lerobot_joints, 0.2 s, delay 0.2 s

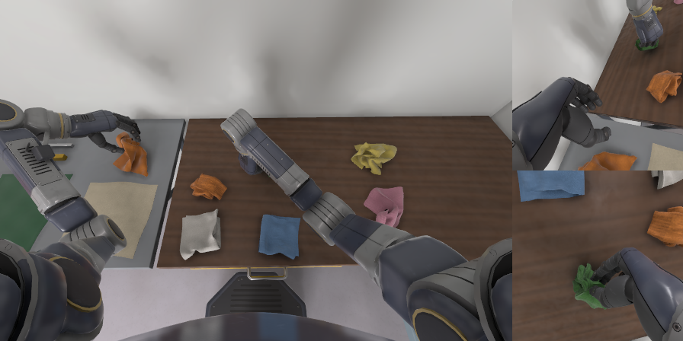R joints -16 42 -31 67 6 -105 -90, 513 -37 882, 51 -59 -62, -41 47 -78, 1, tips 15 41 123, 22 57 126, 4 58 125, -13 50 122, -28 52 109. L joints 45 43 -4 77 59 -109 -66, 495 372 1002, 15 -19 -97, -61 75 -25, 40, tips 15 -19 125, 21 -74 126, 4 -75 125, -12 -75 122, -28 -77 109. Torso joints 623. Base. Head 0 57. Camera 103 2 1471, 54 0 -84, 0 -100 0
{"right_j1.pos": -16.3, "right_j2.pos": 42.4, "right_j3.pos": -30.6, "right_j4.pos": 66.6, "right_j5.pos": 5.8, "right_j6.pos": -104.7, "right_j7.pos": -89.7, "right_grip.pos": 1, "right_thumb_x.pos": 14.7, "right_thumb_y.pos": 40.9, "right_thumb_z.pos": 123.5, "right_index_x.pos": 21.6, "right_index_y.pos": 56.9, "right_index_z.pos": 126.3, "right_middle_x.pos": 3.7, "right_middle_y.pos": 57.6, "right_middle_z.pos": 124.7, "right_ring_x.pos": -12.9, "right_ring_y.pos": 50.2, "right_ring_z.pos": 122.0, "right_little_x.pos": -27.8, "right_little_y.pos": 52.4, "right_little_z.pos": 109.4, "left_j1.pos": 45.2, "left_j2.pos": 42.7, "left_j3.pos": -4.5, "left_j4.pos": 77.3, "left_j5.pos": 59.2, "left_j6.pos": -109.2, "left_j7.pos": -66.5, "left_grip.pos": 41, "left_thumb_x.pos": 15.2, "left_thumb_y.pos": -19.5, "left_thumb_z.pos": 124.8, "left_index_x.pos": 20.6, "left_index_y.pos": -73.8, "left_index_z.pos": 125.8, "left_middle_x.pos": 3.8, "left_middle_y.pos": -74.6, "left_middle_z.pos": 125.4, "left_ring_x.pos": -12.2, "left_ring_y.pos": -75.3, "left_ring_z.pos": 121.9, "left_little_x.pos": -27.9, "left_little_y.pos": -77.1, "left_little_z.pos": 109.3, "t1.pos": 623.3, "forward.pos": 0.0, "left.pos": 0.0, "turn_left.pos": 0.0, "pan.pos": -0.1, "tilt.pos": 57.4}

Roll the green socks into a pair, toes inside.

{"right_j1.pos": -17.9, "right_j2.pos": 41.6, "right_j3.pos": -35.8, "right_j4.pos": 65.3, "right_j5.pos": -2.2, "right_j6.pos": -103.5, "right_j7.pos": -85.8, "right_grip.pos": 0, "right_thumb_x.pos": 20.3, "right_thumb_y.pos": 76.6, "right_thumb_z.pos": 102.1, "right_index_x.pos": 19.2, "right_index_y.pos": 31.9, "right_index_z.pos": 114.5, "right_middle_x.pos": 4.9, "right_middle_y.pos": 47.5, "right_middle_z.pos": 120.1, "right_ring_x.pos": -12.8, "right_ring_y.pos": 50.5, "right_ring_z.pos": 121.9, "right_little_x.pos": -27.3, "right_little_y.pos": 52.5, "right_little_z.pos": 109.4, "left_j1.pos": 45.2, "left_j2.pos": 42.7, "left_j3.pos": -4.5, "left_j4.pos": 77.3, "left_j5.pos": 59.2, "left_j6.pos": -109.2, "left_j7.pos": -66.5, "left_grip.pos": 41, "left_thumb_x.pos": 15.3, "left_thumb_y.pos": -19.5, "left_thumb_z.pos": 124.8, "left_index_x.pos": 20.6, "left_index_y.pos": -74.0, "left_index_z.pos": 125.9, "left_middle_x.pos": 3.8, "left_middle_y.pos": -74.5, "left_middle_z.pos": 125.1, "left_ring_x.pos": -12.2, "left_ring_y.pos": -76.1, "left_ring_z.pos": 121.8, "left_little_x.pos": -27.8, "left_little_y.pos": -77.6, "left_little_z.pos": 109.3, "t1.pos": 623.3, "forward.pos": 0.0, "left.pos": 0.0, "turn_left.pos": 0.0, "pan.pos": -0.1, "tilt.pos": 57.4}
